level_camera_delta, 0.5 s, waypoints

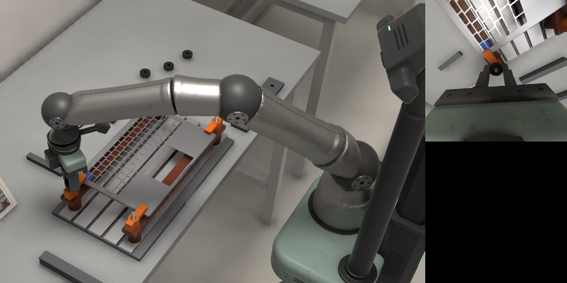R -258 1250 1037, 0 100 0, 52 0 -85, 29. Base. Camera 1349, 4 73 68, 100 -5 0

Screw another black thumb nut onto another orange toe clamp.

R500495501500501500517 B500500500
